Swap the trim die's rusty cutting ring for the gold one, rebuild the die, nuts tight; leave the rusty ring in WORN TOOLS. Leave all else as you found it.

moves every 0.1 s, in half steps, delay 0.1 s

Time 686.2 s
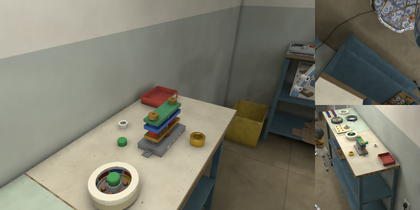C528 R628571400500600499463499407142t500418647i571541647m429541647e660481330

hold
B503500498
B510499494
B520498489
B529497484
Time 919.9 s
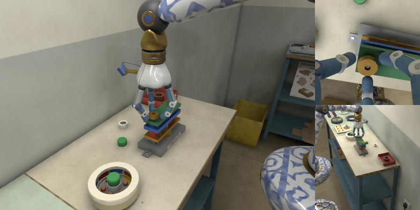C528 R501579379500600500569500572039t500473646i524514647m477513646e576495356

R500500500501390498500
R499500502500388500500
R502498501500388500500
R502498501501390498500
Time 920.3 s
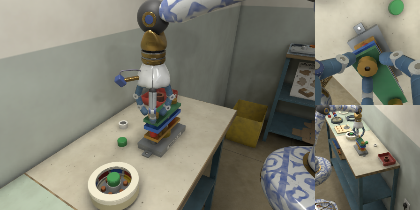C528 R501579379500600500492500600039t500473646i524514647m477513646e577495360

R500500500501388498500
R498500499500388500500
R500500500500390500500
R502500501501388498500
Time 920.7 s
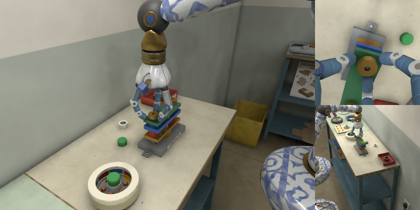C528 R501579379499600500421499561039t500473646i524514647m477513646e578494364

R500500500501388498500
R500500500501388498500
R500500500501390498500
R500500500501390498500
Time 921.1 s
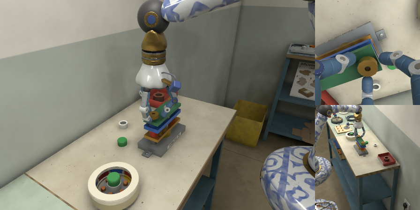C528 R501579379500600500402500482039t500473646i524514647m477513646e579495367

R500498500501388498500
R500498500501388498500
R500500500498390499500
R500502500498388499500
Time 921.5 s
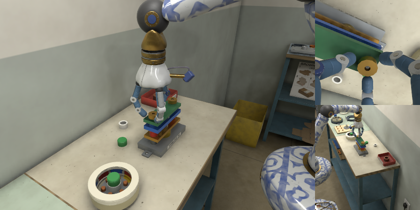C528 R501579379500600500447500415039t500473646i524514647m477513646e579495371

R500500500501388498500
R500500500503390499500
R500500500500388500500
R500500500500390500500
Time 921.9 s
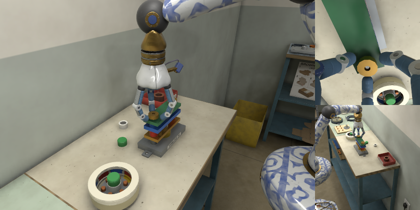C528 R501579379500600500527500404039t500473646i524514647m477513646e580496376

R500500500501390498500
R500502500501394498500t500502500i497498500m502499500
R499502502500424500500t500504500i496497500m503498500
R502500501500458500500t500504500i496497500m503498500
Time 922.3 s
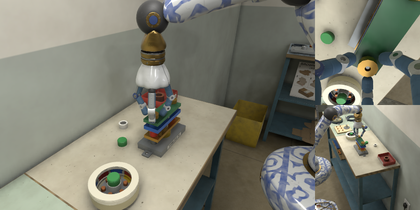C528 R501579379500600500587500451036t500474646i523513647m477513646e580498380

R501500498500482500500t500504500i496498500m504498500
Rt500500501i499500499m500500501
R500500500t500509497i487493494m511494495
Rt500521489i474485483m525485484
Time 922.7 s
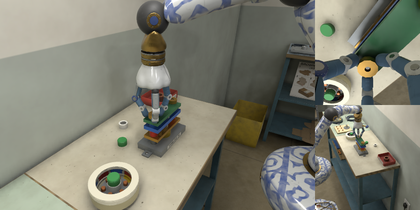C528 R501579379500600500593500463029t500477647i519511646m480511647e580498382

R500498500500504500500t500524487i470483480m529483480
R500498500500530500500t500517491i477487486m522488487
R500498500499560502500
R500498500499586502500m521488487
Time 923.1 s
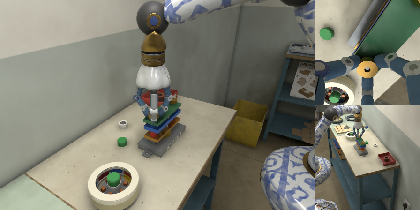C528 R501580379500600500586500449023t500480645i517509645m483510645e580498381

R500498500500604500500t500518491i475486484m522486486
R500498500500610500500t500521489i472485481m526485483
R500498500499612502500t500523487i469483478m529483480
R500498500499612502500t500524486i468482476m530482478
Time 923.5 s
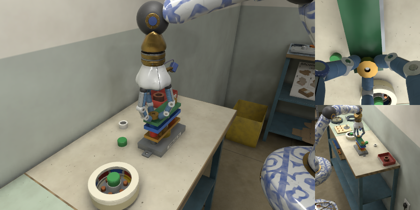C528 R501580379500600500527500404023t500480645i517509645m484510645e580496377

R500496500500612500500m529483478
R500496500500612500500i469483478m529483479
R500498500499612502500t500523487
R502498501499610502500
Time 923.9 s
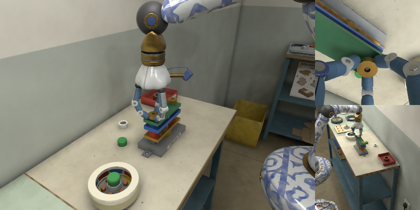C528 R501580379500600500446500416022t500480645i517509645m484509645e579496372

R502496501500610500500
R500496500500612500500
R502498501500612500500
R502496501499612502500i470483478m528484480
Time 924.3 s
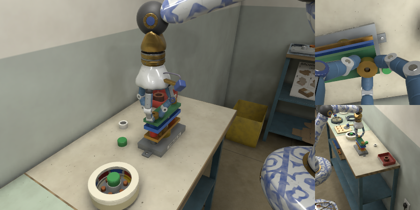C528 R500580379500600500401500483022t500480645i516509645m483509645e578495368

R502496501499612502500
R502496501500610500500
R500496500500612500500
R502498501502612501500
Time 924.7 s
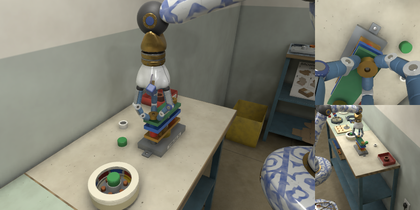C528 R500580379500600499421501561022t500481645i516509645m483510645e578495365

R503498499502612501500
R502496501499612502500
R502496501499612502500
R501498498500610500500
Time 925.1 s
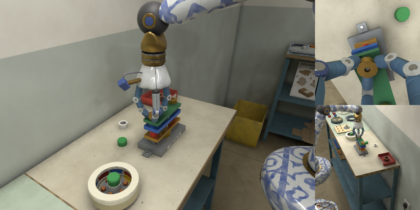C528 R501580379500600500493500600022t500480645i517509645m484509645e577495361

R501498498500612500500
R502496501499612502500
R502496501500612500500
R501498498500612500500
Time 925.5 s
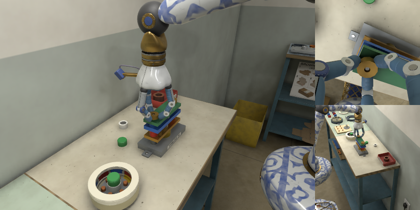C528 R501580379500600500570500572022t500480645i517509645m483509645e576495357

R501498498500604500500t500518491i476487484m522487486
R500496500500574500500t500506497i491495496m508495496
R500496500500544500500t500499500i501500500m499500500
R502498501502520501500t500499500i501500500m499500500
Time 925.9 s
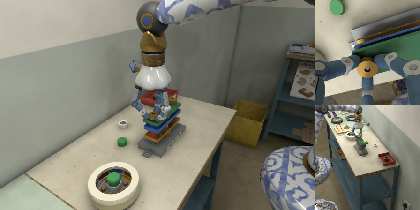C528 R501580379500600500599500515024t500480645i517510646m483510645e575496354

Rt500499500i501501500m499500500
R500498500t500498500i501501500m499501500
Rt500497500i502502500m497501500
hold
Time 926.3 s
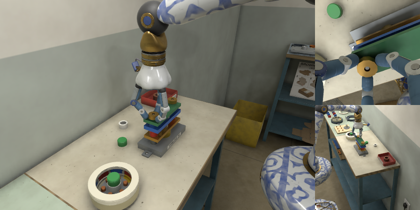C528 R501580379500600500600500510029t500477646i520511646m481511646e575496353

R500500500500494500500i502502500m498501500
R500498500500470500500t500499500i502502500m498502500
R500498500500440500500t500498501i502502501m498502501
R500498500500414500500
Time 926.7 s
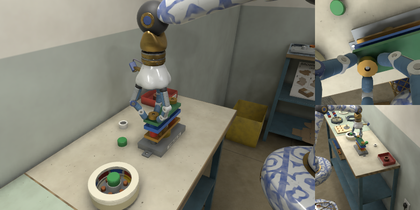C528 R500579379500600500597500525035t500475646i522513646m478513646e575496353

R502498501500398500500m498501501
R502500501501392498500t500499500i501500500
R500500500501390498500
R500500500501388498500
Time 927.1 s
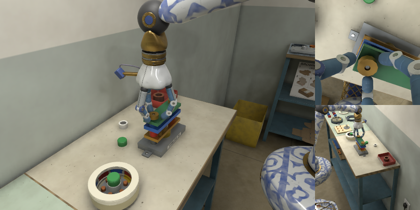C528 R501579379500600501553500585038t500473647i523514647m476514647e577495357

R500498500500388500500
R500498500498390499500
R500500500499390497500
R500500500501390498500
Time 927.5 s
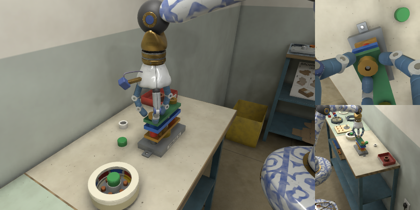C528 R501579379500600500472500596039t500472647i524513647m476514647e577495361

R500500500500388500500
R500500500500390500500
R500500500501388498500
R500500500501390498500
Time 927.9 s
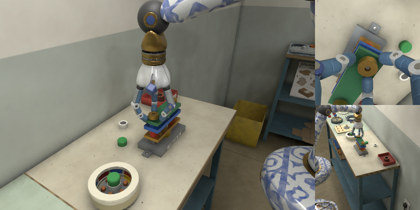C528 R501579379500600500410500544039t500472647i524513647m476514647e578494365

R499498502500390500500
R502498501500390500500
R502500501501388498500
R500500500501390498500
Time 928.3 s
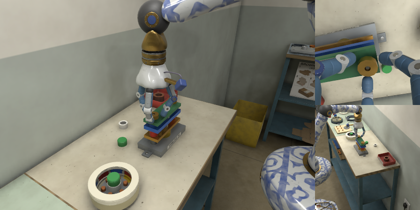C528 R501579379500600500407500463039t500472647i524513647m476514647e579495368

R498500499501388498500
R500500500501388498500
R500500500500390500500
R500502500500390500500
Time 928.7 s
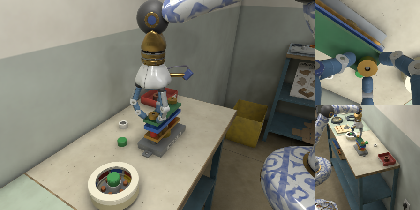C528 R501579379500600500464500407039t500472647i524513647m476514647e579495372

R500502500501394498500
R500502500501424498500
R500500500500458500500t500503500i497499500m503498500
R500500500500482500500t500508500i492496500m508496500
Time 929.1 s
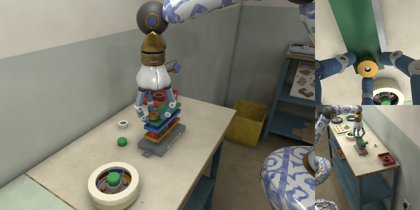C528 R501580379500600500529500404039t500473647i523513647m476514647e579496376

R500500500t500504499i496498498m505497498
Rt500515494i481489490m519489490
Rt500526486i468481478m531482478
Rt500530482i464479472m536480472
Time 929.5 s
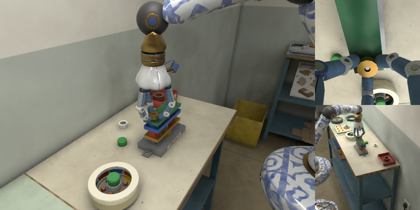C528 R501580379500600500533500406024t500480645i517510645m483510645e579496377

R500498500500504500500i465479472m535480472
R500498500499528502500t500530481i464479471m535480471
R502498501499556502500i464479470m536479470
R502498501500584500500t500530481i463479469
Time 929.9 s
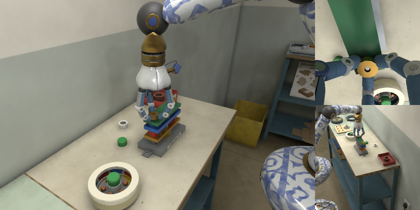C528 R501580379500600500519500402022t500481645i517509645m484510645e580496376

R502498501500604500500t500532479i461478466m537477467
R502496501499614502500
R502496501499616502500
R502498501500614500500
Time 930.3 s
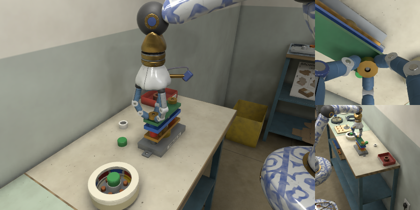C528 R500580379500600500445500417022t500481645i517509645m484510645e579495372

R501498498500614500500
R501496498499614502500
R503496499499614502500
R502498501499616502500
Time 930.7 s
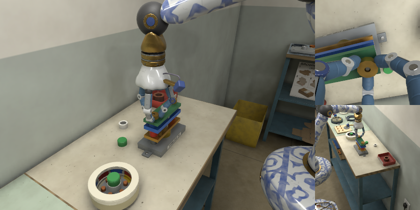C528 R501580379500600500401500487022t500481645i517509645m484510645e578495368

R500496500499614502500
R501496498500606500500
R501498498500598500500i460479466
R501496498502592501500
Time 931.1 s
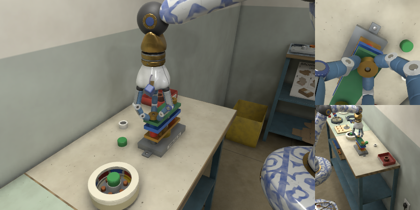C528 R501580379500600500423501563022t500481645i517509645m484510645e578495365

R500496500501584503500
R500496500499578502500
R500496500500574500500
R500496500500568500500
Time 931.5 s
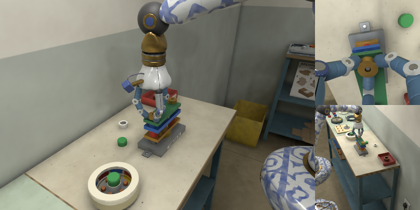C528 R501580379500600500474500597022t500481645i518509645m485511645e577495362

R500496500500560500500i459481465m535475467
R498496499500538500500
hold
Rm533473468
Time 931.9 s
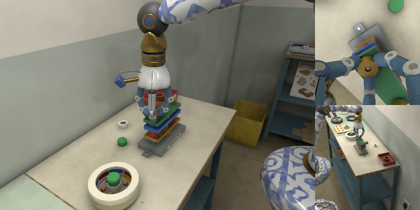C528 R501580379500600500509500600022t500481645i519507645m486512645e577495360

Ri457483465
R500496500502504501500
R500496500502520501500
R500496500500534500500
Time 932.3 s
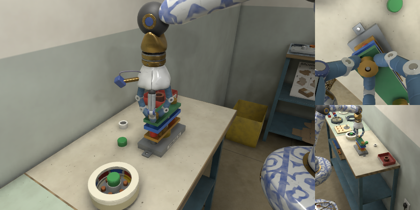C528 R501580379500600500512500599022t500481645i518508645m486511645e577495360

R498496499500526500500i457483464m533472467
hold
hold
Rt501525485i466484475m529480477
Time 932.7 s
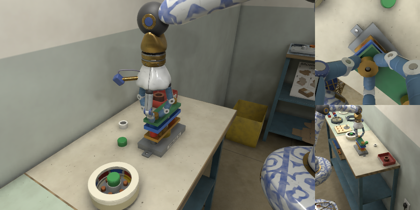C528 R501580379500600500526500597022t500481645i518508645m486512645e577495359

Rt500509496i486495494m510491494
Rt500499500i500500501m499500500
R500498500t500499500i501501500m499500500
Rt500499500m499500500
Rt500498499i501501499m499500499
Rt500497499i502502499m498500499
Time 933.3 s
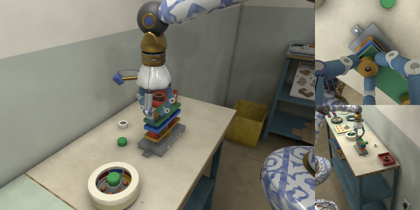C528 R501580379500600500526500596028t500478645i521509646m483514646e577495359

hold
Rt500499500
Rt500499501i502502501m497501501
Rt500498501i501503501m496500501
Rt500497501i501503501m496500501
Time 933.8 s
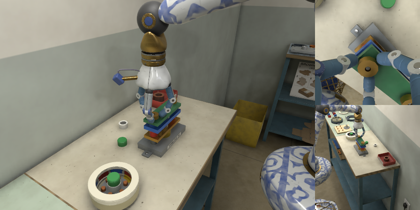C528 R501580379500600500526500596033t500475645i523511646m481514645e577495359

Rt500498501m497500501
Rt500498501m498500501
hold
Rm499500500
R500496500m499500500
R500482500
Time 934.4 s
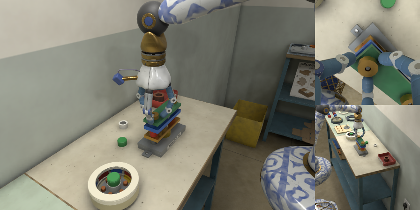C528 R501580379500600500526500596038t500473646i523513646m477514646e577495359

R504468501
R512470514
R521480532t500498500i502501500m498501500
R534490557
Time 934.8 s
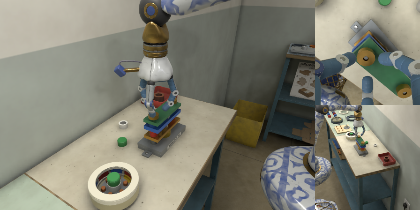C528 R502574381500600500526500597039t500472646i523513646m476514646e579494359

R546496573
R551498579
R546502573
R534512553
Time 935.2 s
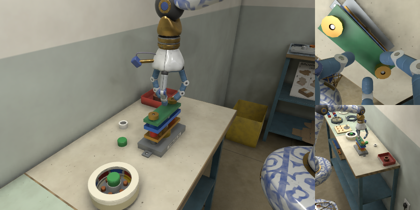C528 R512573396500600500526500596042t500471646i525514646m475515647e583491363

R519522531
R508526513
R503526503
hold
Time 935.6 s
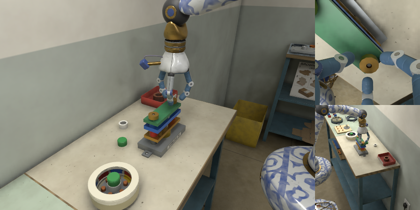C528 R515578402500600500526500597043t500471646i525514646m475515647e584491366

R501504498
hold
R500500500
hold
R499500504
